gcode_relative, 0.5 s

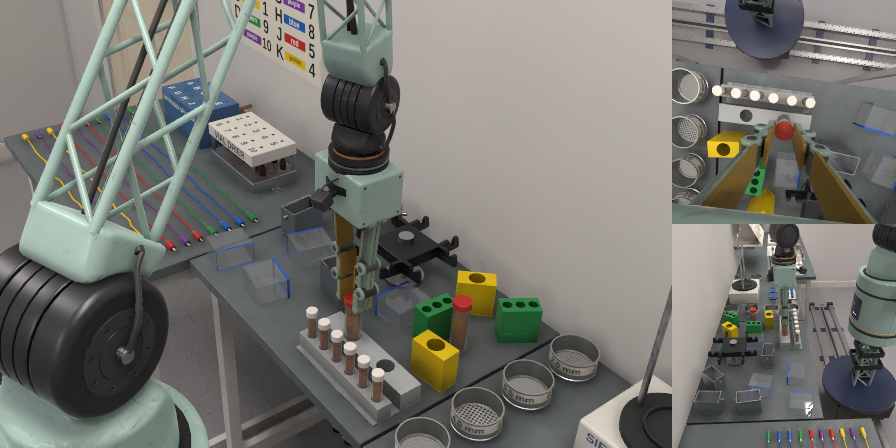R 511 191 133, -1 0 -100, 0 100 0, 31. Camera -90 -620 913, 48 69 -54, 82 -57 1

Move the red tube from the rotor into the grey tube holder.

G91 G1 X0.0 Y0.0 Z-0.1 A0.0 B0.2 C0.0 S42.5
